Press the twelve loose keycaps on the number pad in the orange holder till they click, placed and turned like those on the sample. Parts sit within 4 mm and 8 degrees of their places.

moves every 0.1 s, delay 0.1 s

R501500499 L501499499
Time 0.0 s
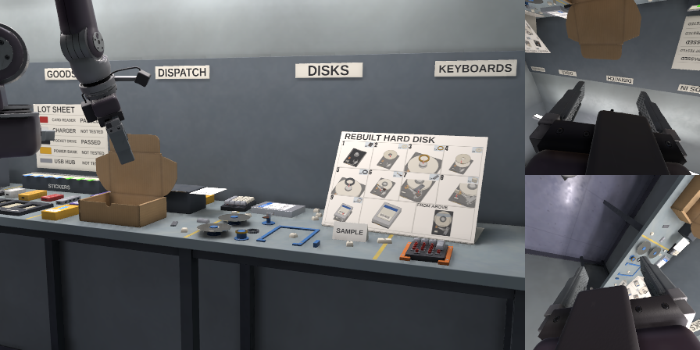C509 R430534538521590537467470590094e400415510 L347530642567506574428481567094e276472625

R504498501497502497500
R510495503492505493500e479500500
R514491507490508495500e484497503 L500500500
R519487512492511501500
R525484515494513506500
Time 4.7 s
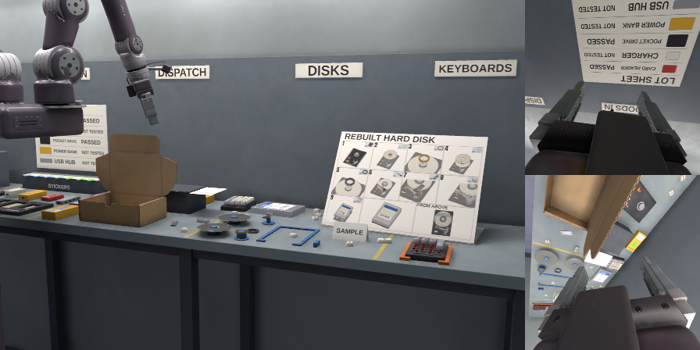C509 R416526680521595522468486594094e381410641 L299530752549507587415481549094e235472719

R495502511502501501500
R488507526503501503460
R481516541504503504460
R476526551505505506460
R474534553505506506464
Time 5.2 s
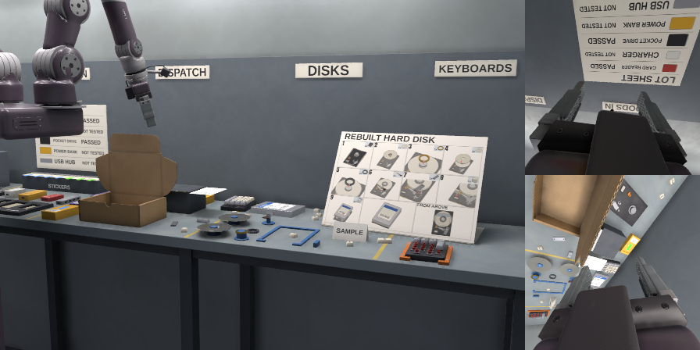C509 R412529688518595525471481594064e383412648 L300530751549506587415481549094e235472719

R473538552506507506500
R473540550506509506500
R475540548505511507500
R476543546505513508500
R478543544506516509500
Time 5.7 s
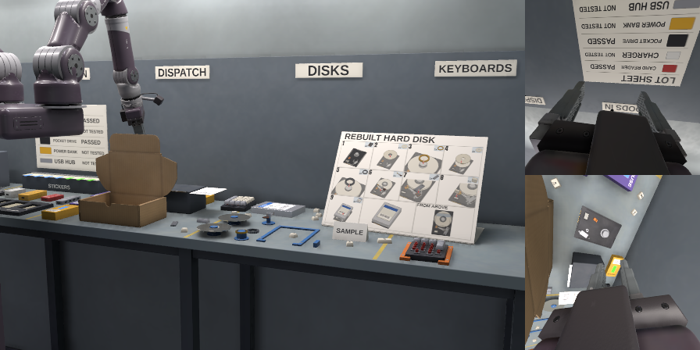C509 R399549715512594530488471595028e384429675 L300530751548507587415481549094e235472719

R479545542506518510500
R480545541505517509500
R480547541504516509500
R481546538504514508500
R485537530504509505500
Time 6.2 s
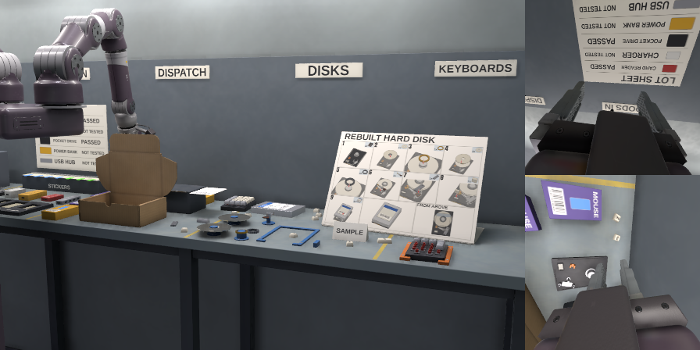C509 R388574738507594534522465591028e379454694 L300530751548507587415481549094e235472719

R490526520503505503500
R495513510
Re493531457
Re494526455
Re494525455
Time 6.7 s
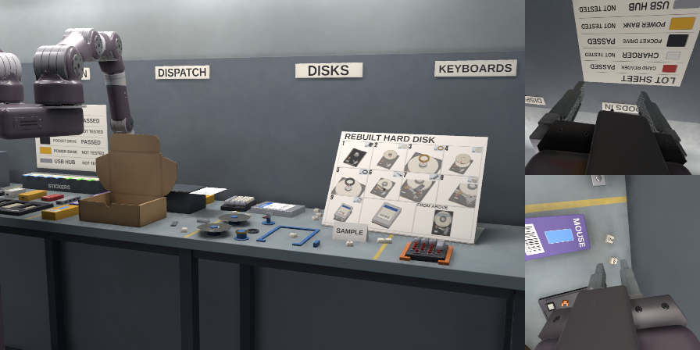C509 R384586748506593537532463588028e376468699 L300530751549507587415481549094e235472719

Re494526455
Re494526455
R500499500
Re493526455
Re493526455
Re494526455
Re494525455
Re494525455
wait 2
R500490499499506503500
R499482499497513507540
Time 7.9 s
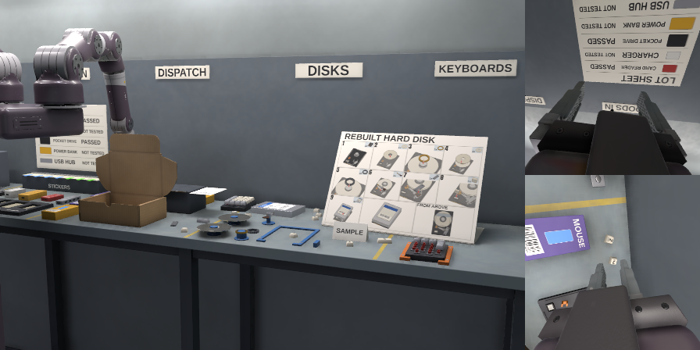C509 R383586748506593537532463587028e376468699 L300530751549507587415481549094e235472719

R499484500493520509540
R499491501490526510536
R500498501492534511500
R501504500496539511500
R500506499498543511500
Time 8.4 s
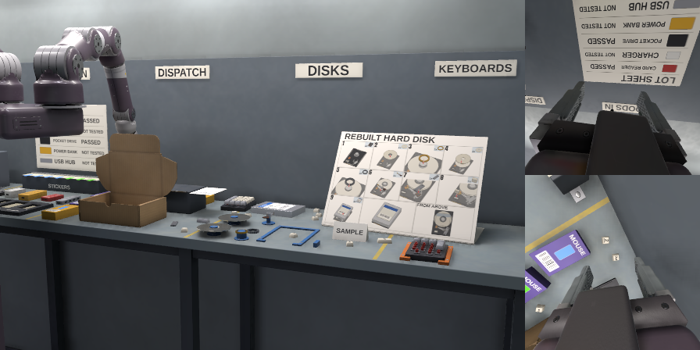C509 R383580749504597524569480569075e375464699 L300530751549507587415481549094e235472719

R500505498499546511500
R500504499499550511500
R500504499499551511500
R500504499499543509500
R500504499499535507500
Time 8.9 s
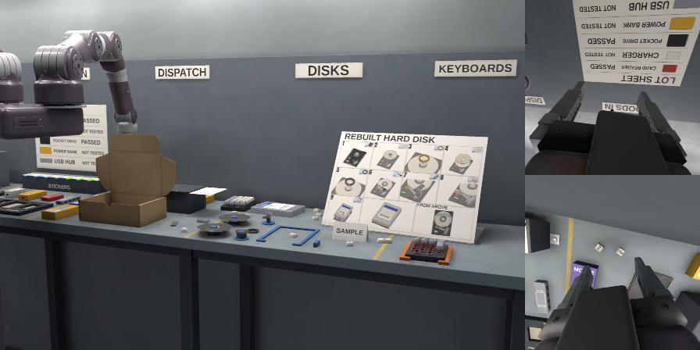C509 R383583749503598518600499491075e375468700 L300530751549507587415481549094e235472719

R500505499499541508500
R500505499498550509500
R501505499498546508500
R501505499497538506500
R500506499496543505500
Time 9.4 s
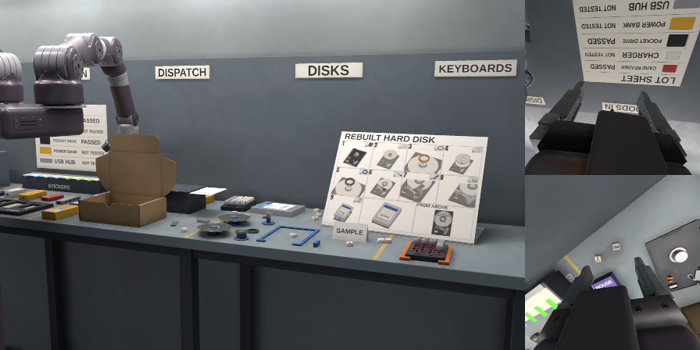C509 R383586749502599513563509423075e376472701 L300530751549507587415481549094e235472719

R500505499495550505500
R500506499496545505500
R500506499497536503500
R500506499497537502500
R500507499497542502500
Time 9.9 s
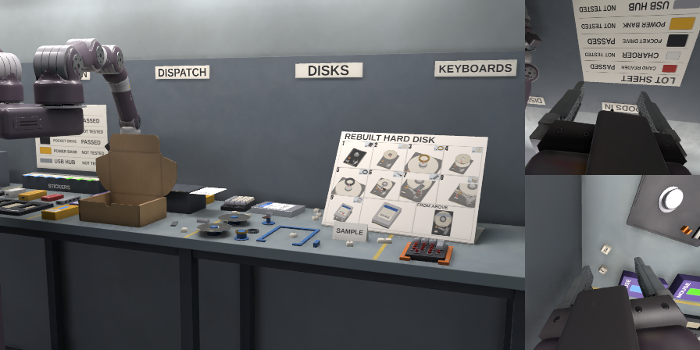C509 R383590749501600504491504401075e376478702 L300530751549507587415481549094e235472719

R500508499498536501500
R501510499499525501500
R500510499500513500500
R500509499500504500500
hold
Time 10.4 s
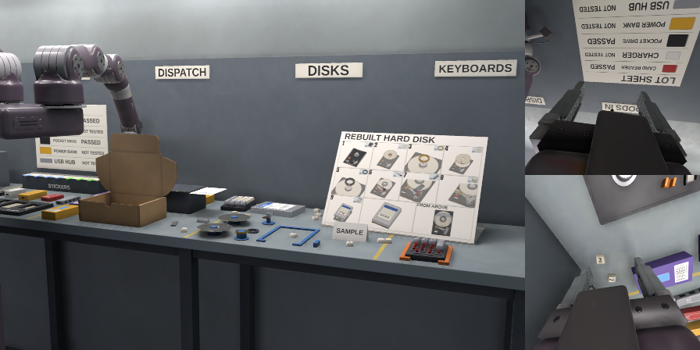C509 R383595749500600500441500420075e376485702 L300530751549507587415481549094e235472719

hold
hold
R501501498
R502502497500499500500
R503503496
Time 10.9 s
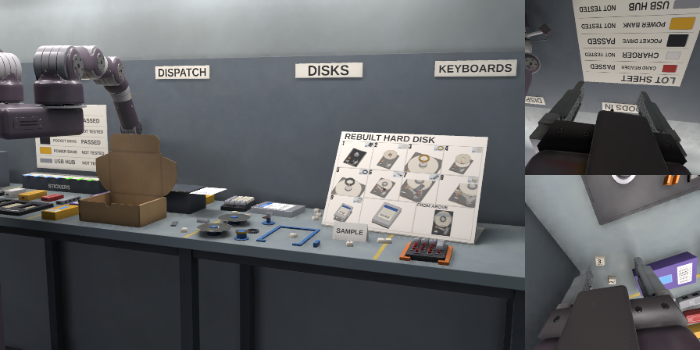C509 R383596749500600500441500420075e376487702 L300530751549507587415481549094e235472719

R503503497500499500500
R502504497501498500500
R502503497
R502503497
R501503498
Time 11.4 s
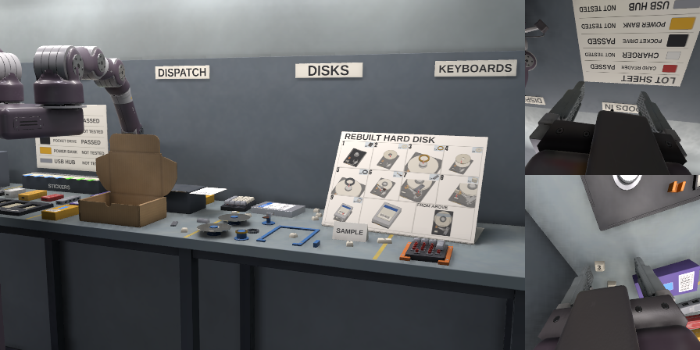C509 R384599748500600500443500418075e377488702 L300530751549507587415481549094e235472719

R501504499
R500504499
R500504499
R500504499
R500499499
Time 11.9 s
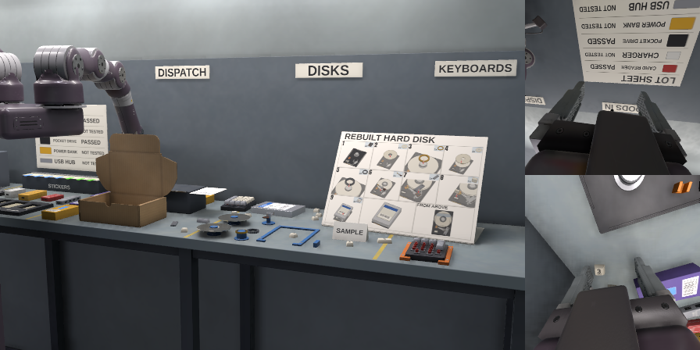C509 R384601748500600500443500418076e377490702 L300530751549507587415481549094e235472719

hold
hold
hold
hold
hold
R500498499
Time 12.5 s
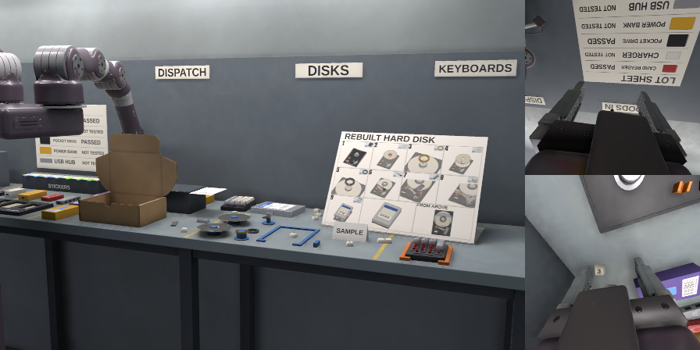C509 R384601748500600500443500418075e377490702 L300530751549507587415481549094e235472719

hold
R500498499
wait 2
R500499499
hold
R499500500
R498500500
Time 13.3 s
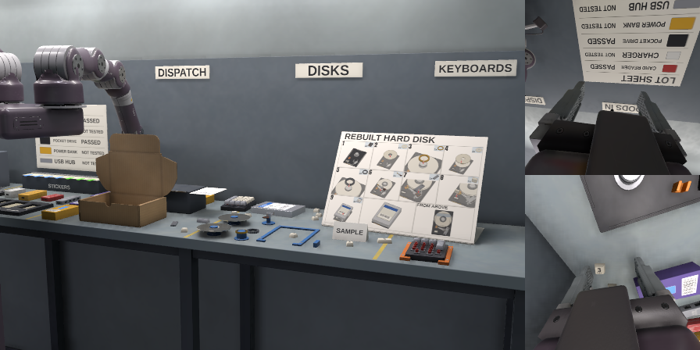C509 R384600748500600500443500418075e377490702 L300530751549507587415481549094e235472719

R498502500
R499503500
R500499499
hold
hold
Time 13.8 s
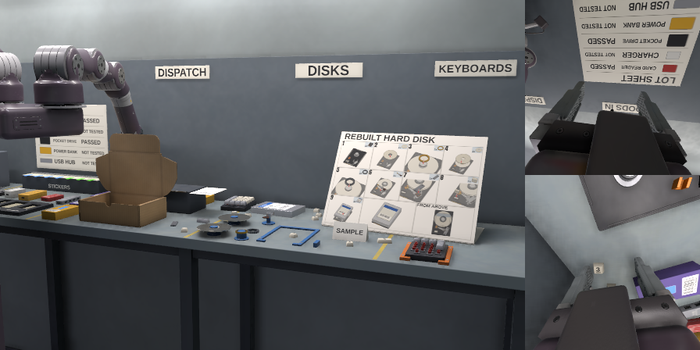C509 R383601748500600500443500418075e376491702 L300530751549507587415481549094e235472719

hold
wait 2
R501499499500500500460
R501499499500500500460
R500499499500500500460
R500499499500500500477
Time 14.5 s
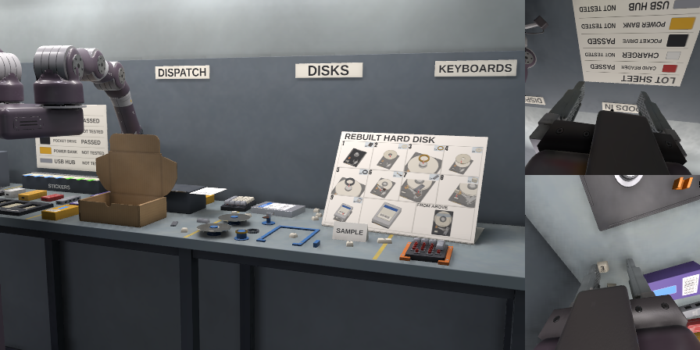C509 R384601748500600500443500418036e377491702 L300530751549507587415481549094e235472719

hold
hold
hold
R500499499500500500495
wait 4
R500499498
hold
hold
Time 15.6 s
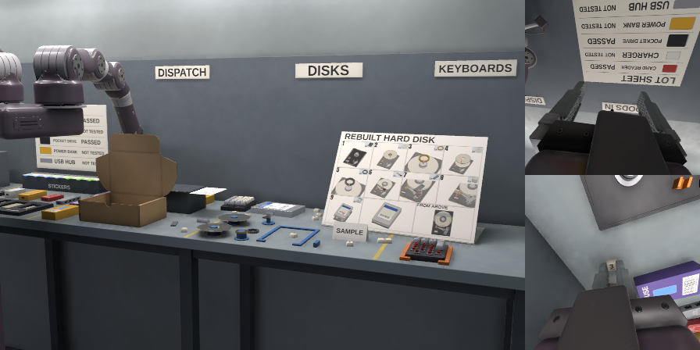C509 R384601748500600500443500418017e376491702 L300530751549507587415481549094e235472719

L500499498500501501500
R501493499 L501500498500506509500
R501486498 L502500499499512518460
R500477498 L504502499498519525460
R500469498502500500500 L506504499497524530460
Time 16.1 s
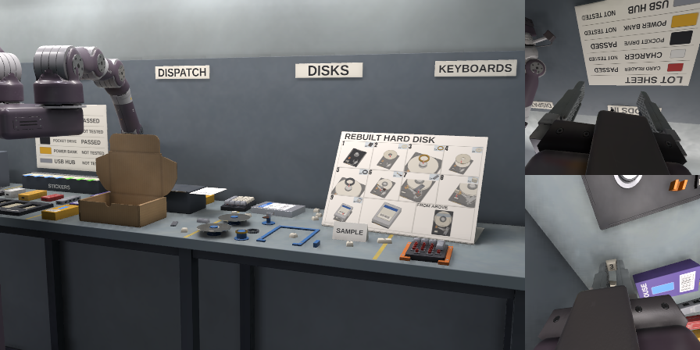C509 R384598748500600500443500418017e377488702 L300530751555514583422471556085e237464720

R503455498509504499500 L509506499497528534473e554433513
R508444496516508498500 L512508499496531536500
R517439492517511499500 L515511499495532537500e572446506
R526442487514513499500 L519514499495531536500e574459502
R539453483508514499500 L528520500494528534500e571476505
